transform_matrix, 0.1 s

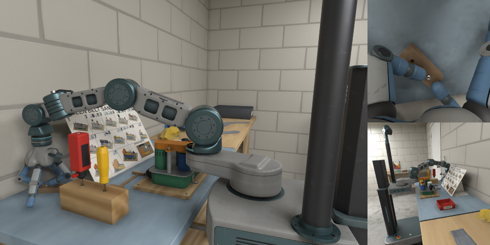R 736 74 4, 0 0 -100, 88 47 0, 19, tips 0 -19 127, 124 0 138, 0 19 127, -124 0 138. Base. Camera 64 668 370, 29 -94 -17, -95 -30 1
matrix: -0.474 0.881 -0.002 0.736 0.881 0.474 -0.002 0.074 0.000 -0.003 -1.000 0.004; gripper: 0.019; thumb: 0.000 -0.019 0.127; index: 0.124 0.000 0.138; middle: 0.000 0.019 0.127; ring: -0.124 0.000 0.138
base: 0.000 0.000 0.000

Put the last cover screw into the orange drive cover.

matrix: -0.473 0.881 -0.003 0.736 0.881 0.473 -0.002 0.074 0.000 -0.003 -1.000 0.003; gripper: 0.011; thumb: 0.000 -0.015 0.128; middle: 0.000 0.015 0.128
